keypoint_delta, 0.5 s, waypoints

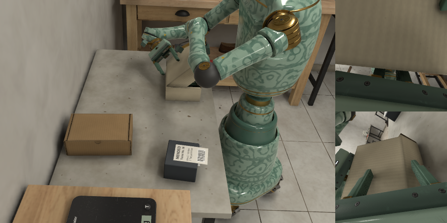R 45 809 1335, 44 28 -85, -66 74 -10, 86. L 188 796 1309, 21 97 13, -3 -13 99, 20. Base. Camera 911, 3 63 78, 100 -5 0

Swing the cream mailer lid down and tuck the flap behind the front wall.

R512486492514550514478525513 L512521497452506501450507501 B500500500
